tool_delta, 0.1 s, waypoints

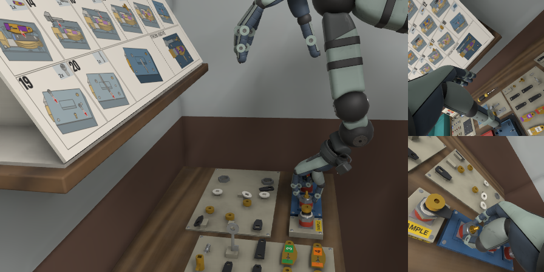R 218 478 841, 0 100 -1, -85 0 52, 14, tips 13 22 104, 12 59 105, 6 37 53, -9 36 47. L 98 87 558, 0 100 0, 100 0 -9, 81, tips 13 10 103, 18 -89 104, 3 -89 105, -11 -90 102. Base. Camera 1320, -2 34 94, 100 6 0

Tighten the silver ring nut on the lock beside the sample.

R500499501500499515487t502516495i503482495m500499501r500500500 L501501500500500500500 B501499500
